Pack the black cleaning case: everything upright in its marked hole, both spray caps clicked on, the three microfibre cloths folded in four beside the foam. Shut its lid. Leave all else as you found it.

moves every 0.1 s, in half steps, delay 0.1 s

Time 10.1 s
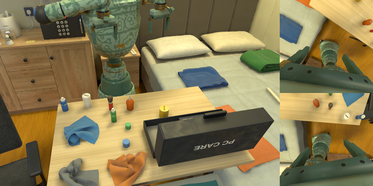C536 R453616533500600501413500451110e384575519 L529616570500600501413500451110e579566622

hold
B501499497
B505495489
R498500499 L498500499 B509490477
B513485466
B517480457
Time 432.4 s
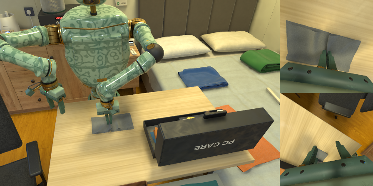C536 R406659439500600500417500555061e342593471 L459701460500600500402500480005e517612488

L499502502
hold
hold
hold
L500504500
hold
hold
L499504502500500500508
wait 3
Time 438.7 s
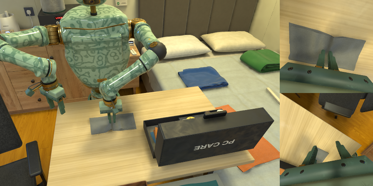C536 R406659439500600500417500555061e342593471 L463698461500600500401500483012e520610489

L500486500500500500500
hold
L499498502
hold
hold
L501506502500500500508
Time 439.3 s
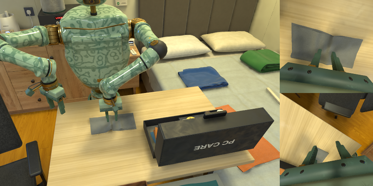C536 R406659439500600500417500555061e342593471 L463696461500600500401500483032e521608489

L503512503
L503516503
L502518501
L500514500
L500506500
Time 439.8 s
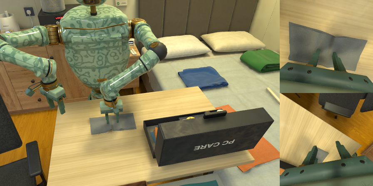C536 R406659439500600500417500555061e342593471 L464700461500600500401500483040e521610489

L499502502
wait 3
L500500500
L500504500
L499506502
L499508502
hold
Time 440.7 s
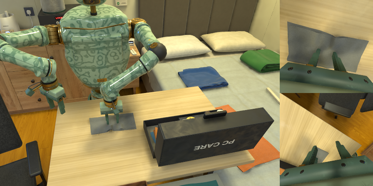C536 R406659439500600500417500555061e342593471 L464701461500600500401500483041e521611489

hold
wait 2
L500506500500500500492
hold
hold
L501506502
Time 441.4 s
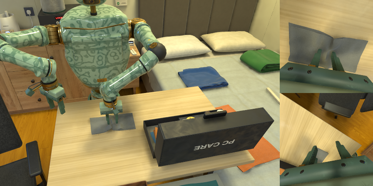C536 R406659439500600500417500555061e342593471 L463701461500600500401500483033e520611489

L501506502500500500494
hold
hold
hold
L501506502500500500494
hold
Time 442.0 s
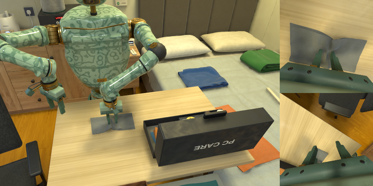C536 R406659439500600500417500555061e342593471 L463701461500600500401500483027e520611489

L502508501
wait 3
L501506502
L501504502
L502504501500500500494
hold
hold
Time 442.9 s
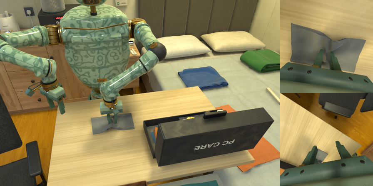C536 R406659439500600500417500555061e342593471 L463701461500600500401500483016e520611489

hold
L499502502500500500495
hold
L501504502
hold
L501504502500500500494
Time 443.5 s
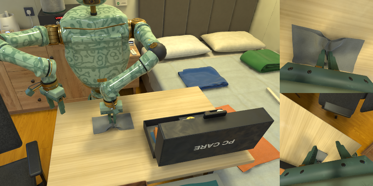C536 R406659439500600500417500555061e342593471 L463701461500600499401500483012e521611489

L499504502500500500494
hold
hold
hold
hold
hold
L502502501
hold
L501504502
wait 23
L502502501
hold
L501504502
hold
hold
hold
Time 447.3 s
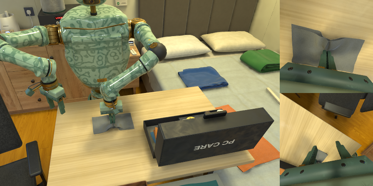C536 R406659439500600500417500555061e342593471 L463701461500600499401500483003e521611489

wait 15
L502500501
L501498502
L499494502502500501495
L500488500
L500484500
L499484502
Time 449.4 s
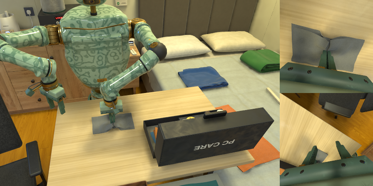C536 R406659439500600500417500555061e342593471 L464700461500600500401500483002e521610489

L500484500
L500486500
L499490502
L499494502
hold
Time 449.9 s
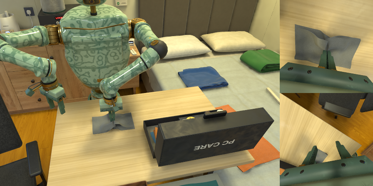C536 R406659439500600500417500555061e342593471 L463696461500600500401500483002e521608490

hold
hold
hold
L502504501
L502510501500498500518
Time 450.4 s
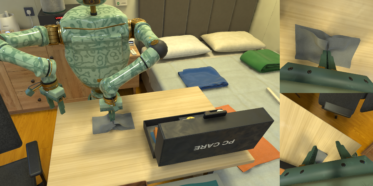C536 R406659439500600500417500555061e342593471 L463696461500600500401500483002e521607490

hold
hold
hold
L498498501500500500520
L498494499
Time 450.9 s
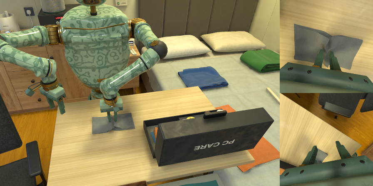C536 R406659439500600500417500555061e342593471 L464697461500600500402500483034e521608490

L497488497500500500520
L496490493
L497498491
L497508491
L497516495
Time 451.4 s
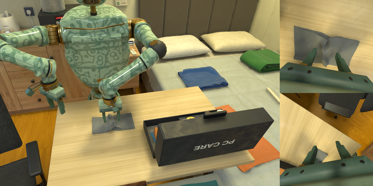C536 R406659439500600500417500555061e342593471 L463696459500600501402500483060e520608489

L501520498
L500518500
L500510500
hold
hold
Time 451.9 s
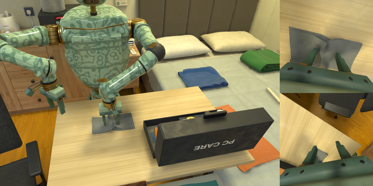C536 R406659439500600500417500555061e342593471 L463700458500600500402500483060e519611489

hold
L499500502
L499502502
L499504502
L500504500
L500504500
L499506502
L500506500500502500508
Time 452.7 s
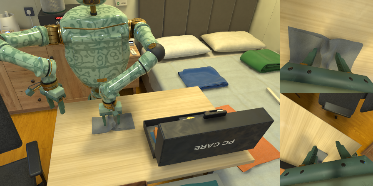C536 R406659439500600500417500555061e342593471 L463701459500600500402500482060e519611489

L500504500
hold
L501500502
L501500502500500500508
hold
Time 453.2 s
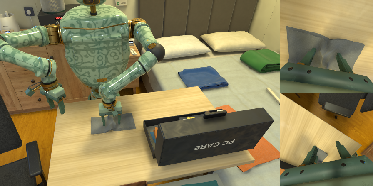C536 R406659439500600500417500555061e342593471 L463701459500600501401500483068e519611489

L500502500
L500504500
L500504500500500500508
hold
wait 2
L499504502500500500508
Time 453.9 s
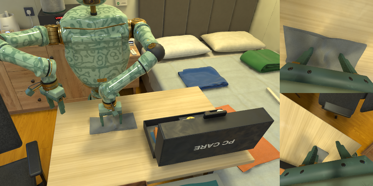C536 R406659439500600500417500555061e342593471 L463701459500600501401500483084e518611489

hold
hold
hold
L502504501500500500509
hold
hold
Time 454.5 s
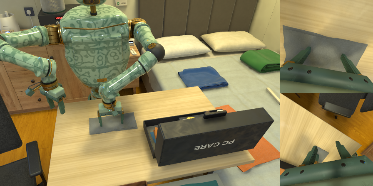C536 R406659439500600500417500555061e342593471 L463701458500600500401500483100e519611489

hold
L499504502500500500508
hold
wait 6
L501506502500500500493
hold
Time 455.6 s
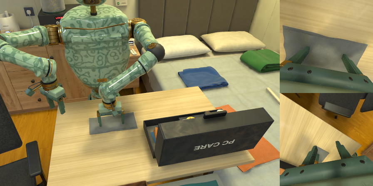C536 R406659439500600500417500555061e342593471 L463701458500600500401500483107e519611489

hold
hold
L499504502502500501494
hold
L500506500
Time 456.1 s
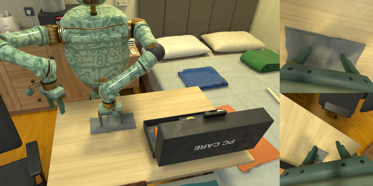C536 R406659439500600500417500555061e342593471 L463701459500600501401500483094e519611489

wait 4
L499504502
L499504502500500500494
hold
hold
L502506501
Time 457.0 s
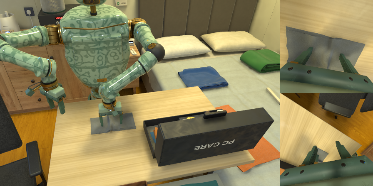C536 R406659439500600500417500555061e342593471 L462701459500600501401500483089e518611489

L502506501500500500494
hold
L499504502
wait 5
L501506502500500500493
hold
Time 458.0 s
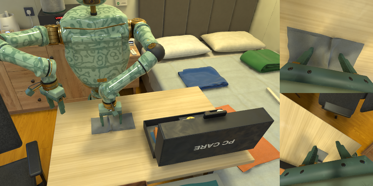C536 R406659439500600500417500555061e342593471 L463701458500600501401500483083e518611489

hold
hold
L499504502500500500494
hold
L500506500
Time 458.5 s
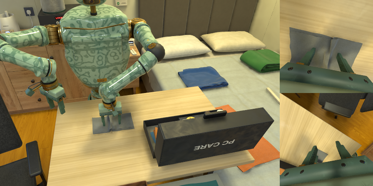C536 R406659439500600500417500555061e342593471 L463701459500600500401500483071e519611489

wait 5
L499504502500500500493
hold
hold
L502506501
L502506501500500500494
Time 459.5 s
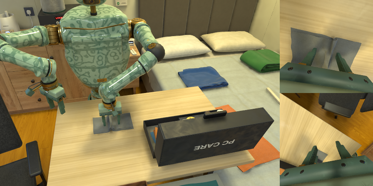C536 R406659439500600500417500555061e342593471 L462701459500600501401500483064e518611489

hold
hold
hold
L499504502500500500494
hold
L499506502
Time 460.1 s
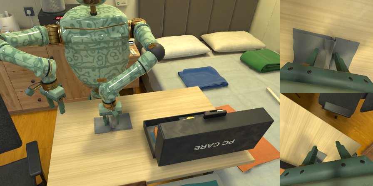C536 R406659439500600500417500555061e342593471 L463701458500600500401500483052e519611489

hold
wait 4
L501504502500500500494
hold
hold
hold
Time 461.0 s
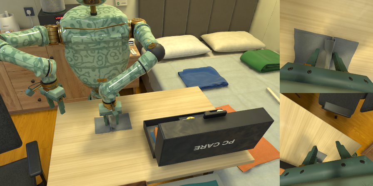C536 R406659439500600500417500555061e342593471 L463701459500600500401500483047e519611489

L500504500502500501493
hold
hold
L499506502
L499506502500500500494
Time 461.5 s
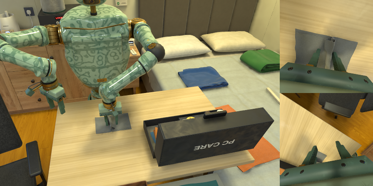C536 R406659439500600500417500555061e342593471 L463701459500600501401500483040e519611489

hold
L502504501
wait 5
L500504500500500500493
hold
hold
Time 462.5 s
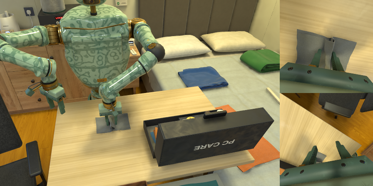C536 R406659439500600500417500555061e342593471 L463701458500600501401500483028e519611489

hold
L499504502500500500493
hold
hold
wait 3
L501502502500500500495
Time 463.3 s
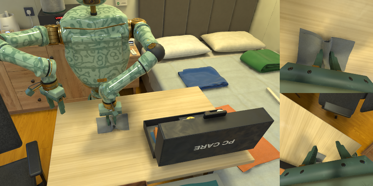C536 R406659439500600500417500555061e342593471 L463701458500600501401500483021e519611489

hold
L500500500
hold
L499500502500500500495
hold
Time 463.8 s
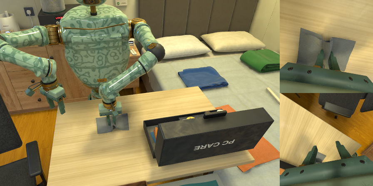C536 R406659439500600500417500555061e342593471 L463701458500600501401500483013e519611489

hold
hold
L500502500500500500494
L500500500500500500494
L500500500500500500495
L500502500500500500495
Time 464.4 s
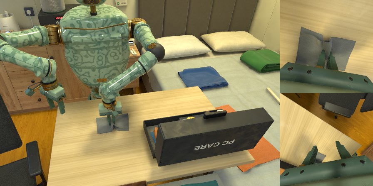C536 R406659439500600500417500555061e342593471 L463701459500600501401500483010e519611489

L499500502
hold
hold
L500500500500500500490
hold
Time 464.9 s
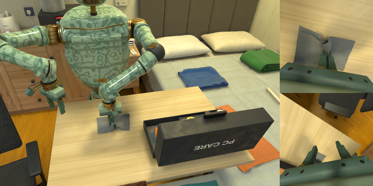C536 R406659439500600500417500555061e342593471 L463701459500600501401500483004e519611489

hold
L499496502
L499492502
L500482500
L502474501
L502466501498500499500
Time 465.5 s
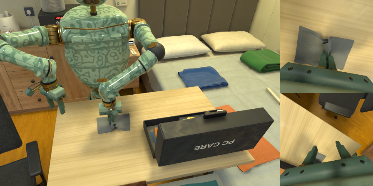C536 R406659439500600500417500555061e342593471 L462699459500600501401500483004e519610489

L499462502
L499462502
L500462500
L502462501499500502500
L502462499
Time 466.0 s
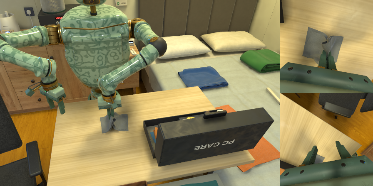C536 R406659439500600500417500555061e342593471 L463688458500600500401500483004e521602490

L504462499500500500500
L504462499
L504462499500498500500
L504464499
L504466499
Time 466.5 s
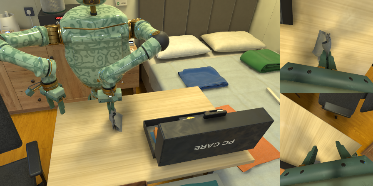C536 R406659439500600500417500555061e342593471 L464679458500600499402499482004e523597491

L504472499
L502480501
L502486501
hold
hold
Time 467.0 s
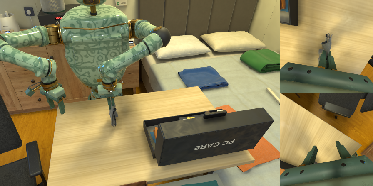C536 R406659439500600500417500555061e342593471 L465672458500600500402499482004e524593492

hold
hold
hold
hold
hold
